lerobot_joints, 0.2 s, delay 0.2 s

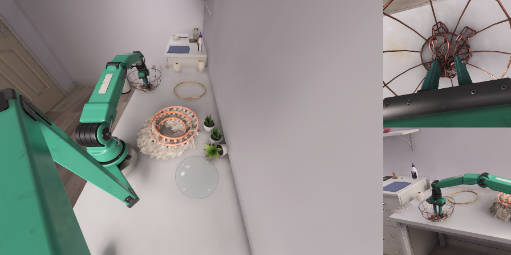R joints -46 70 33 71 90, 481 495 44, 7 7 -99, 70 71 10, 30. Camera 36 -465 585, 48 47 -74, 70 -72 0
{"j1.pos": -45.8, "j2.pos": 69.9, "j3.pos": 32.9, "j4.pos": 71.3, "j5.pos": 90.2, "grip.pos": 27}

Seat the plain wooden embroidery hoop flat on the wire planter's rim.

{"j1.pos": -45.8, "j2.pos": 68.1, "j3.pos": 31.8, "j4.pos": 74.6, "j5.pos": 90.2, "grip.pos": 27}
